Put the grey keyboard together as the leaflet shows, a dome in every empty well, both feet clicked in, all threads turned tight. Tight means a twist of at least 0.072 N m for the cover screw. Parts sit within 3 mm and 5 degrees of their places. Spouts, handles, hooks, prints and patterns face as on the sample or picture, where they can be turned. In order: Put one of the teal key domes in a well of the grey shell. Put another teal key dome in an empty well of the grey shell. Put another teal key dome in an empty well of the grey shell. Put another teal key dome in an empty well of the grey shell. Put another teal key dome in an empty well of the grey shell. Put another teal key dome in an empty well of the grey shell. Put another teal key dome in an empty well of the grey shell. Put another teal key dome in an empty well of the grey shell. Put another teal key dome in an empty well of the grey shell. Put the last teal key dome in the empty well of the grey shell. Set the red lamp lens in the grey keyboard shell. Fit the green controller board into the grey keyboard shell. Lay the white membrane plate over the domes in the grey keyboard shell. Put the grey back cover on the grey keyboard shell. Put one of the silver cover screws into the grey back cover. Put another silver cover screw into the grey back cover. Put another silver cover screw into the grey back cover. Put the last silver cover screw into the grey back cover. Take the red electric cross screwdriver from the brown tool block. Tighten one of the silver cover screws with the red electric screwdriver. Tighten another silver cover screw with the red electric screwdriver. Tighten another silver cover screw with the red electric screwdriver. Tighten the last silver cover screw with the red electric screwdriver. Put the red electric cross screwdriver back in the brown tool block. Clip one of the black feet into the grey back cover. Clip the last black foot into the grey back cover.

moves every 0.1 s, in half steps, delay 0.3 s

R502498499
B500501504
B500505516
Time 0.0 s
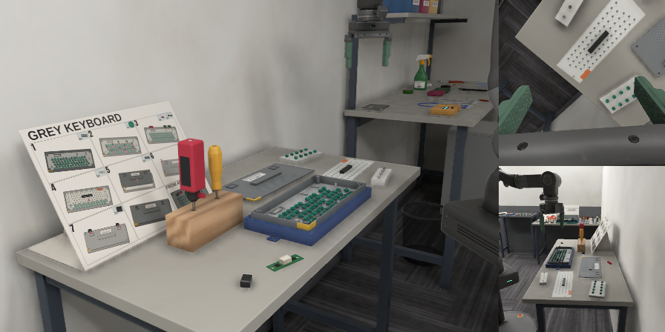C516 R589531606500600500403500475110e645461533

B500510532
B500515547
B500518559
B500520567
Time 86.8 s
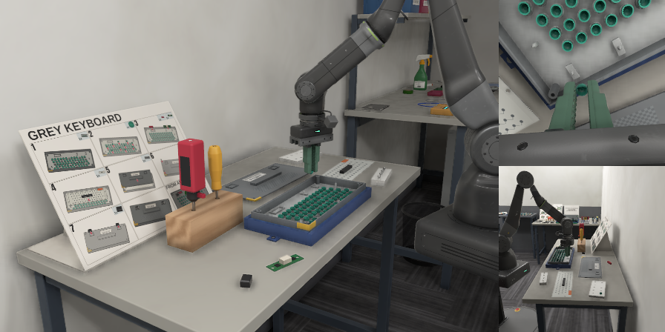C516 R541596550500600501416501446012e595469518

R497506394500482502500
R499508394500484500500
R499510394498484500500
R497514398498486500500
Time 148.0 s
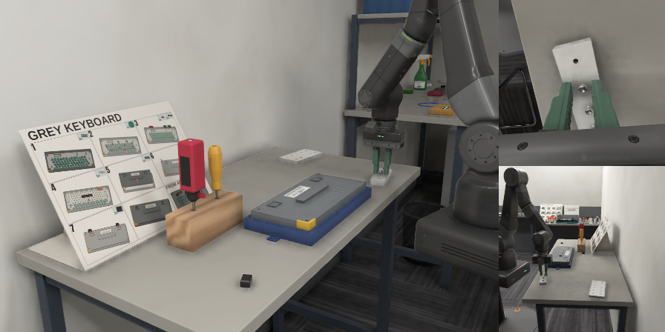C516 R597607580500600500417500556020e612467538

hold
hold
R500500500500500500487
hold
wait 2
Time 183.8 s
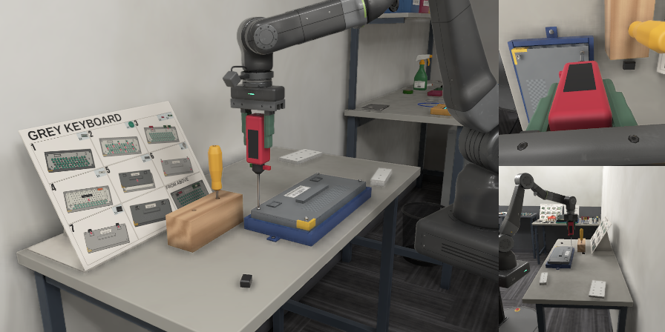C516 R505564499500600500415500553042e591471497

R502498502500490500500
R502494502
R502486500
R504480500
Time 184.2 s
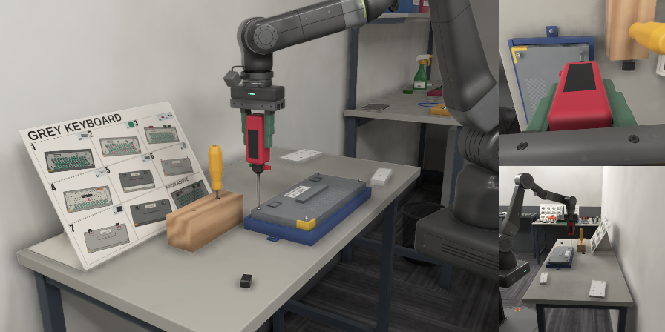C516 R505564499500600500413500550042e591471497

R504484500
hold
hold
hold
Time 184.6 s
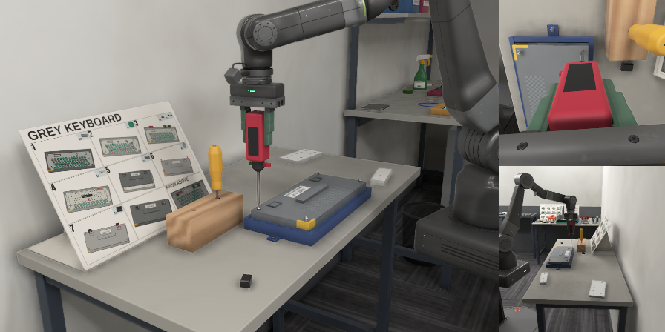C516 R505562499500600500412500548042e592470498

R514488518
R526478538
R543476561
R555482577
R561488585
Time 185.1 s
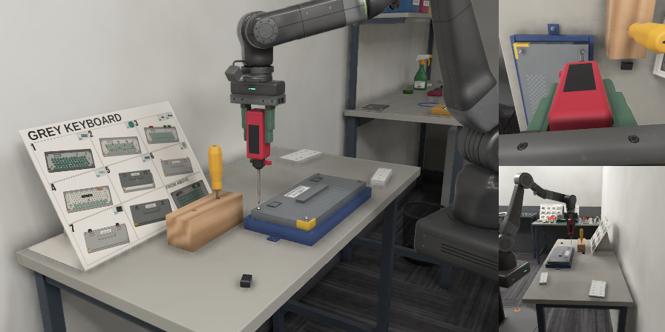C516 R506561500500600500412500548042e593469498

R561492585
R559496585
R559498585
R561498585
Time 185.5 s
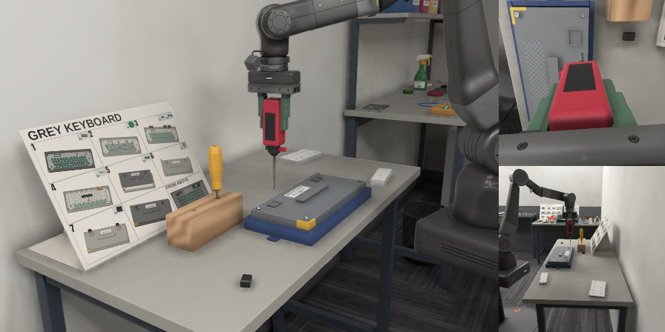C516 R516557516500600500412500548042e602465504

R561498585
R561498587
R559500585
R559502583
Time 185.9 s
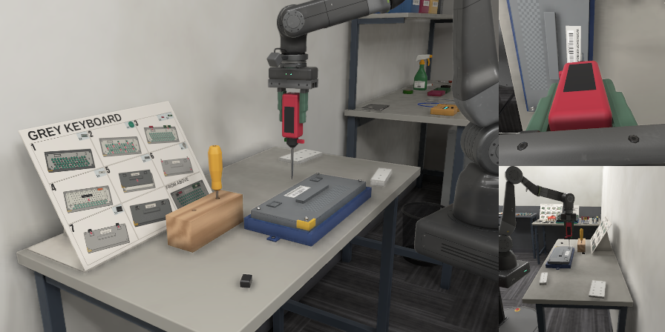C516 R528557534500600500412500548042e611463509

R555504579
R545508563
R533510544
R516506522
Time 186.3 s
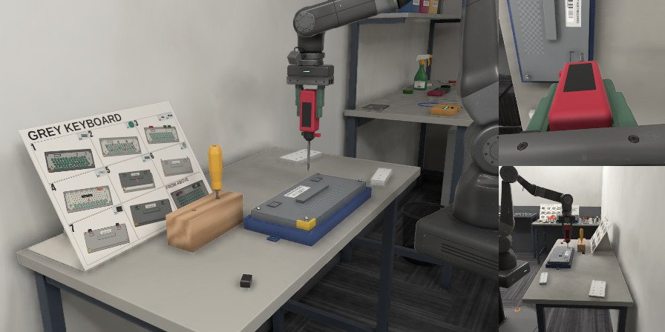C516 R541557552500600500412500548042e616461513

hold
hold
hold
hold
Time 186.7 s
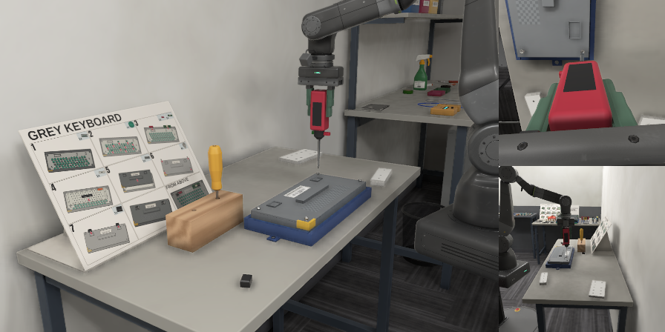C516 R548559562500600500412500548042e617461515

hold
R502504500
R500510500
R500510500
R502508500
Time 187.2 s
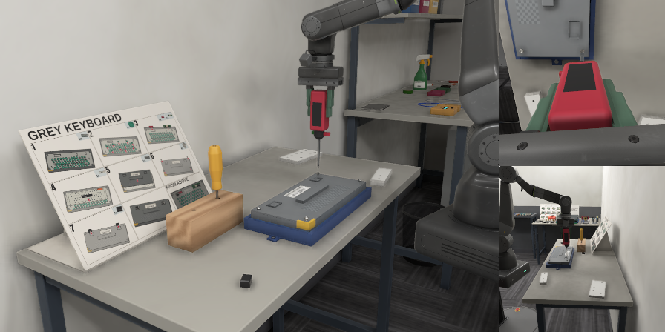C516 R548560562500600500412500548042e617461515

R502510500
R502512500
R502510498
R502512498
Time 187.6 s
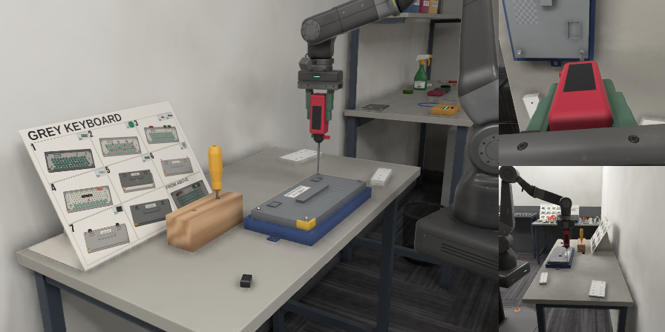C516 R548562562500600500412500548042e616462516

hold
hold
R500512500
hold
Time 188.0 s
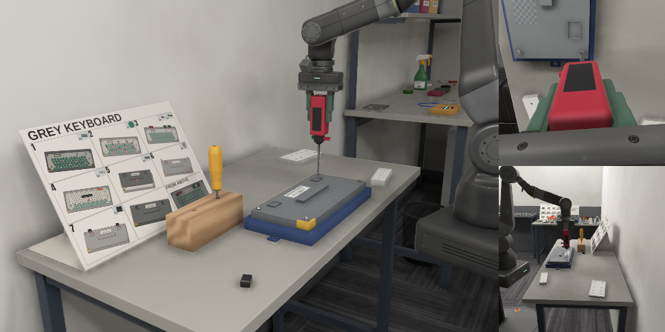C516 R548563562500600500412500548042e616462516

hold
R502512500
hold
hold
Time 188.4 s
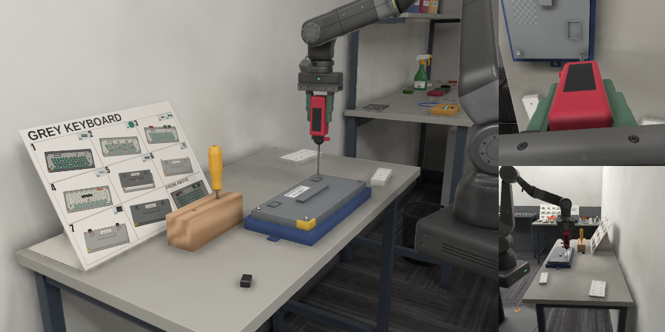C516 R548563562500600500412500548042e616462516

hold
hold
R500512500
hold
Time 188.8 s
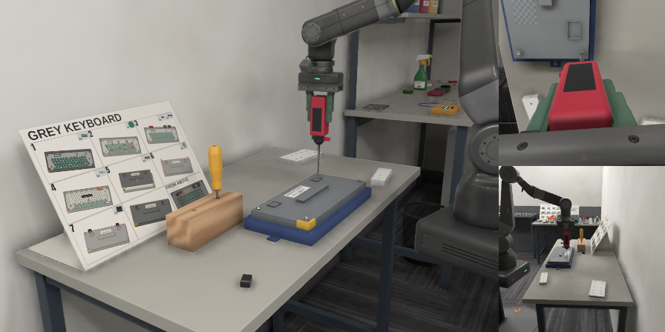C516 R548563562500600500412500548042e616462516

hold
hold
R502512500
hold
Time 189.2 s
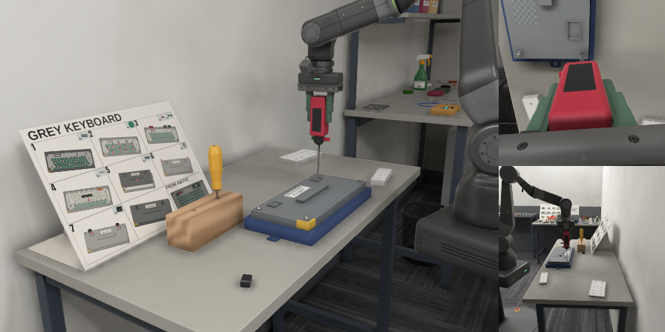C516 R548563562500600500412500548042e615462516

hold
R500512500
hold
hold
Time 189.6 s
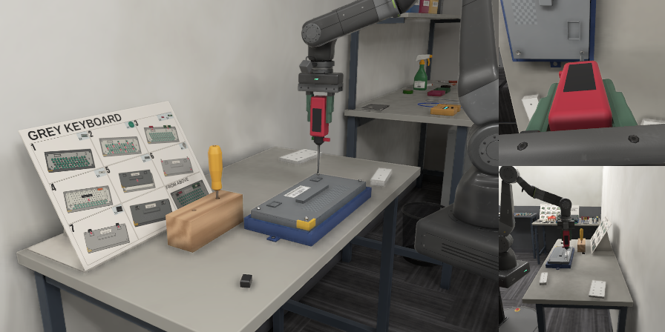C516 R548563562500600500412500548042e615462516

hold
hold
hold
R502512500
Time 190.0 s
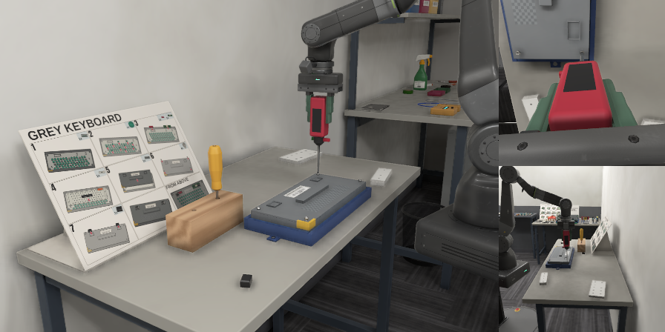C516 R548564562500600500412500548042e615462516

hold
hold
hold
R500512500
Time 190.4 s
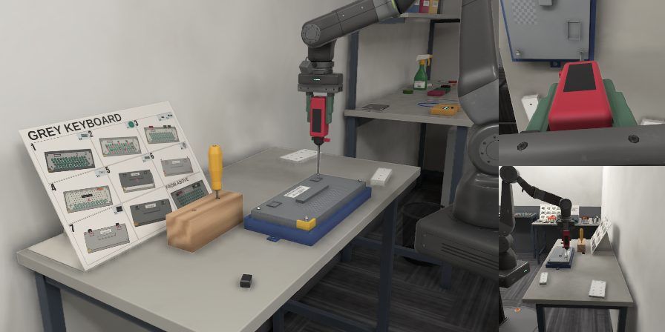C516 R548564562500600500412500548042e615462516

hold
hold
R500514500
hold
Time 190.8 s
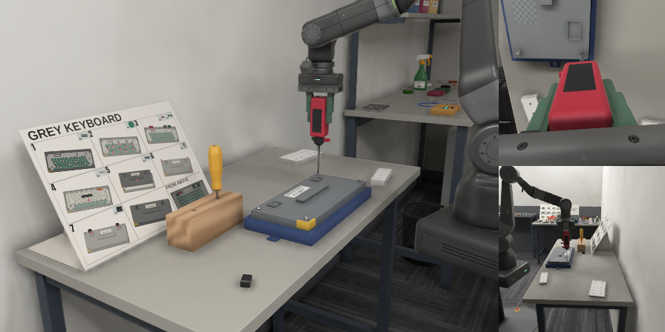C516 R548564562500600500412500547042e615462516

hold
R502508500498496500500
R502504500500490500500
R502500500500492500500
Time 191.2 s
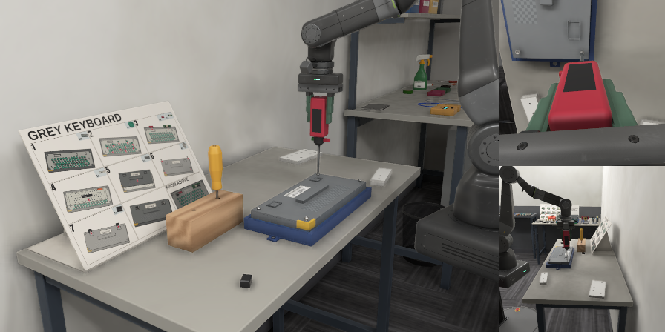C516 R548564562500600500412500547042e615462516

R502494500
R502488500
R502482500
R502486500
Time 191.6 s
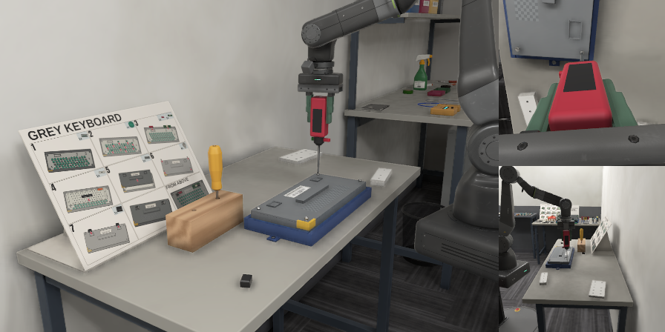C516 R548564562500600500409500542042e616462516

hold
hold
hold
hold
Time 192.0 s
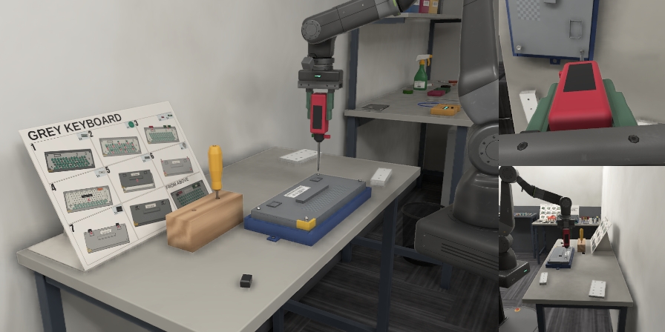C516 R548561562500600500409500542042e616462515

hold
R500498498
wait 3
R518484490
R536472478
R561474459
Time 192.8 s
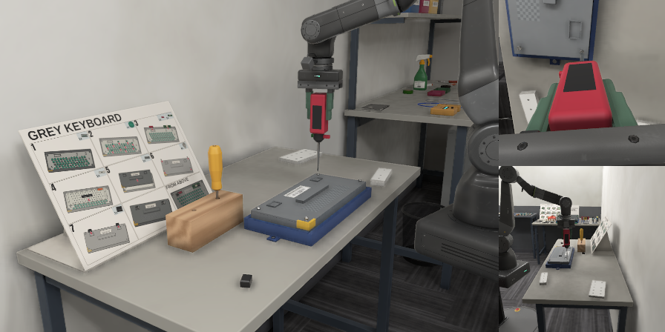C516 R547561562500600500409500542042e616462515

R579486447
R587494441
R581500445
R563510457
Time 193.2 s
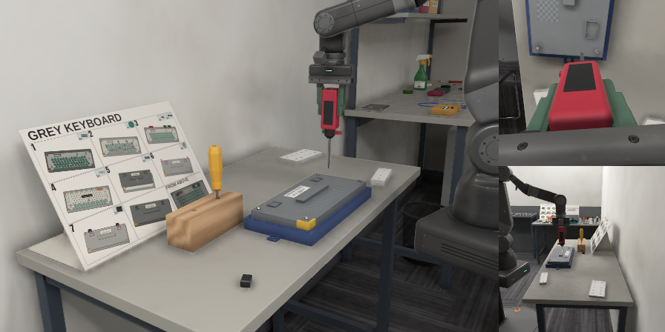C516 R556558556500600500409500542042e625460511

R542514471
R520510486
hold
hold
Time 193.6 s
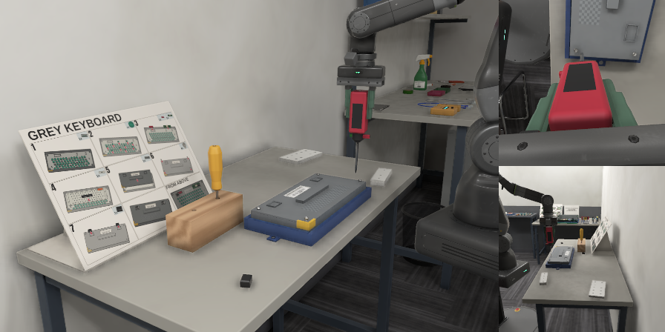C516 R572559545500600500409499542042e643459505

hold
hold
hold
hold
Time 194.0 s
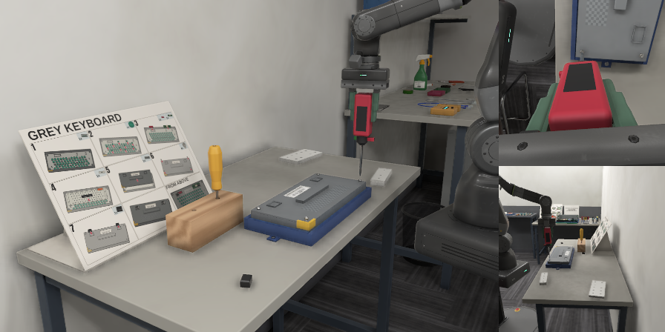C516 R573560544500600500409500542042e645459504

hold
R500504502
R500510502
R500512502
R502510500
R502510500
R500510500
R500510500
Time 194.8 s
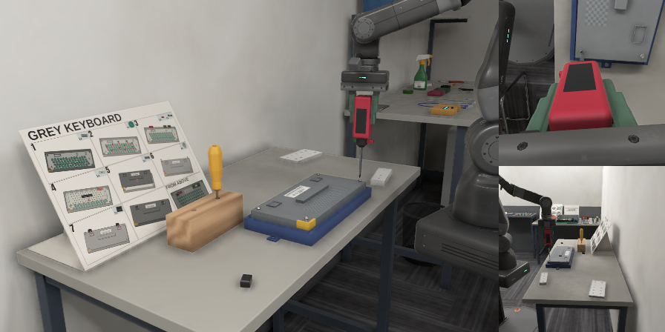C516 R573561545500600500409500542042e644459504

R500512500
hold
hold
hold
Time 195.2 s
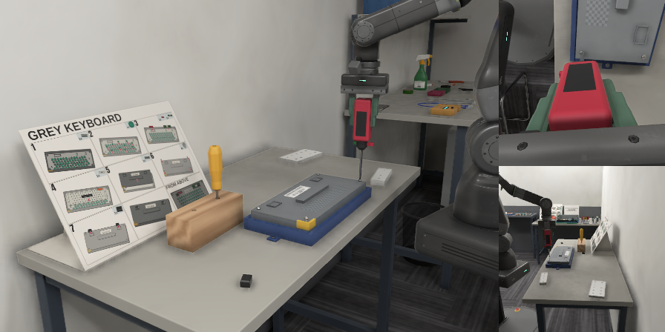C516 R573563545500600500409500542042e643459505

hold
R500512500
hold
R500512500
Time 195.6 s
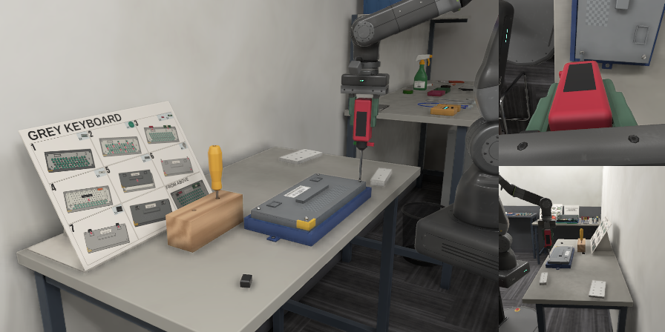C516 R573563545500600500409500542042e643459505

hold
R500512500
hold
R500512500
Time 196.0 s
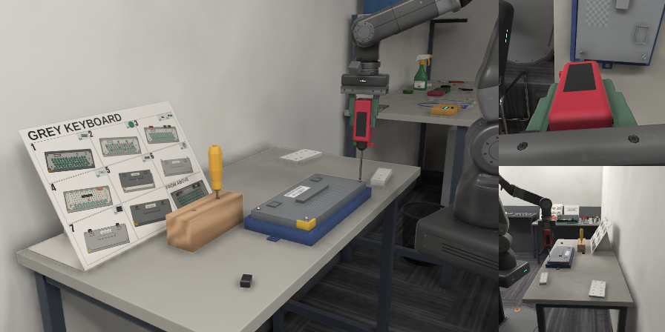C516 R573563545500600500409500542042e643459505

hold
hold
R500512500
hold
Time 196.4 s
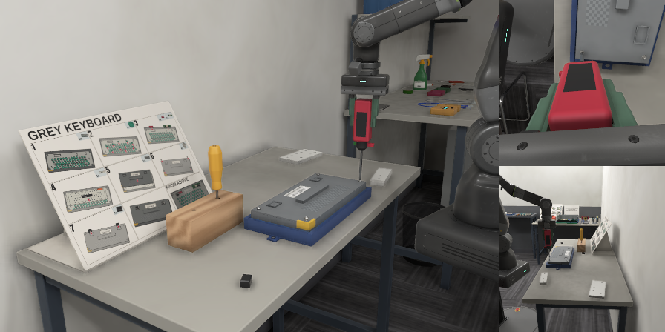C516 R573563545500600500409500542042e643459505

hold
hold
R500512500
hold
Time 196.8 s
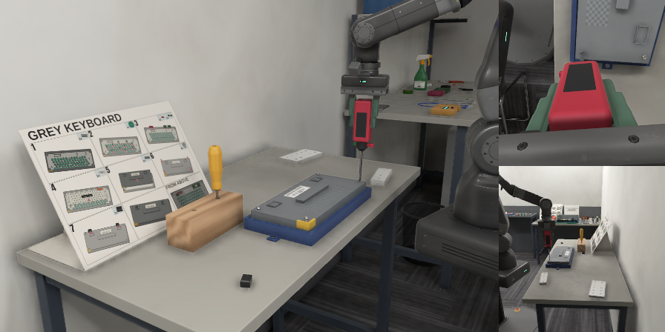C516 R573564545500600500409500542042e642459505

hold
hold
hold
R500512500
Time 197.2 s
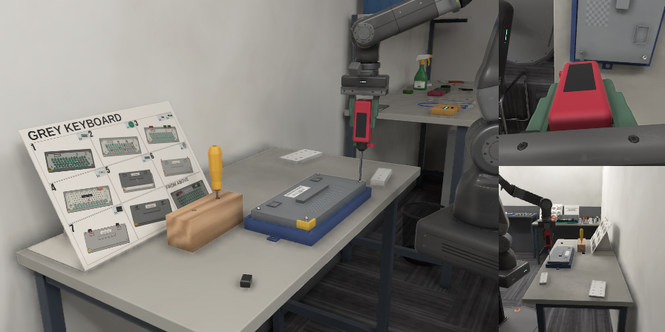C516 R573564544500600500409500542042e642459505

hold
hold
hold
R500514502
